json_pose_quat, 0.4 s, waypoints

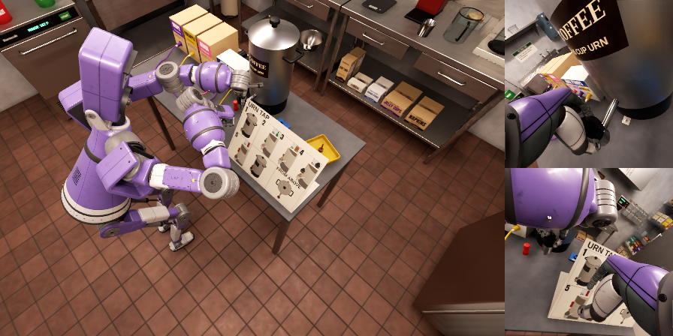R 436 -181 1075, 0 0 -100, 97 -22 0, 20, tips 15 22 124, 15 71 125, 7 44 74, -10 40 66. L 624 -39 1000, 0 0 -100, -46 -89 0, 40, tips 15 -19 124, 23 -74 126, 6 -74 125, -10 -40 66. Base. Camera 123 -765 1872, 31 39 -87, 79 -61 0
{"right": {"position": [0.436, -0.181, 1.075], "rotation": [0.000, 0.782, 0.623, 0.000], "gripper": 0.020, "thumb": [0.015, 0.022, 0.124], "index": [0.015, 0.071, 0.125], "middle": [0.007, 0.044, 0.074], "ring": [-0.010, 0.040, 0.066]}, "left": {"position": [0.624, -0.039, 1.000], "rotation": [0.000, -0.972, 0.236, 0.000], "gripper": 0.040, "thumb": [0.015, -0.019, 0.124], "index": [0.023, -0.074, 0.126], "middle": [0.006, -0.074, 0.125], "ring": [-0.010, -0.040, 0.066]}, "base": [0.000, 0.000, 0.000]}

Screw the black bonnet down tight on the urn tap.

{"right": {"position": [0.437, -0.181, 1.076], "rotation": [0.002, 0.780, 0.626, 0.002], "gripper": 0.021, "ring": [-0.010, 0.040, 0.065]}, "left": {"rotation": [0.000, -0.951, 0.308, 0.000], "gripper": 0.023, "thumb": [0.016, -0.032, 0.122], "index": [0.023, -0.065, 0.123], "middle": [0.006, -0.067, 0.123], "ring": [-0.010, -0.040, 0.064]}}
